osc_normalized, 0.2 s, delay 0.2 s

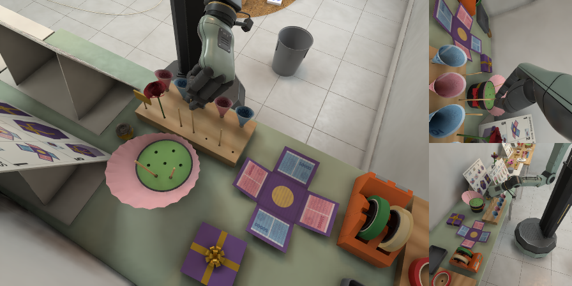R 619 96 936, 38 -53 -76, 90 42 15, 0, tips 19 45 149, 22 64 150, 8 53 81, -13 50 72. Camera 944 165 1369, -46 -2 -89, -11 99 4

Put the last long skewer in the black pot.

[-0.003, 0.001, 0.048, 0.000, 0.000, 0.000, 1.00, 0.000, 0.000, 0.000, 0.000, 0.000, 0.000, 0.000, 0.000, 0.000, 0.000, 0.000, 0.000]
